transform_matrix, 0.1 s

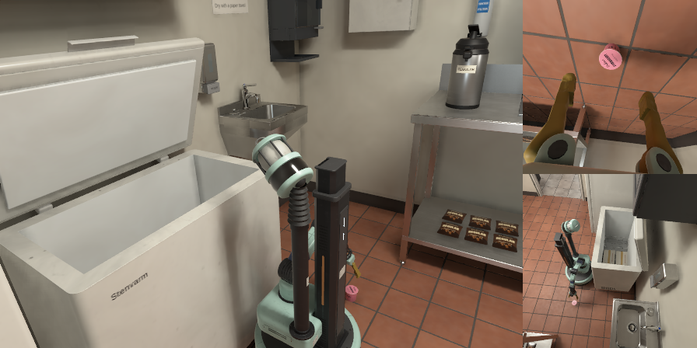R 0 -413 210, -5 -34 -94, 99 -15 0, 100. Camera -527 929 1356, 55 -73 -40, -81 -58 -6
matrix: 0.136 0.989 -0.049 0.000 0.931 -0.145 -0.336 -0.413 -0.340 0.000 -0.940 0.210; gripper: 0.100

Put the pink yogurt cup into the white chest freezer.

matrix: 0.136 0.989 -0.050 0.000 0.930 -0.145 -0.337 -0.413 -0.340 0.000 -0.940 0.182
